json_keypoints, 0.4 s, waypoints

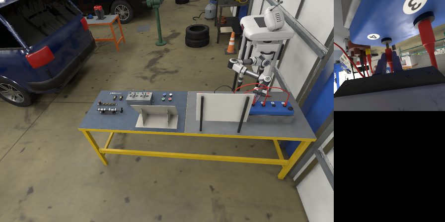R 741 -165 192, 66 -48 -58, 59 81 -1, 16. Base. Camera 2075 -694 1356, -70 -16 -69, -13 99 -10
{"arm": {"points": [662.3, -107.0, 261.5, 730.6, -179.9, 192.5, 751.8, -150.5, 192.1]}, "base": [0.0, 0.0, 0.000]}

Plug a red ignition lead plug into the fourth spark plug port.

{"arm": {"points": [662.9, -107.0, 251.2, 735.4, -173.1, 181.4, 747.2, -156.7, 181.1]}}
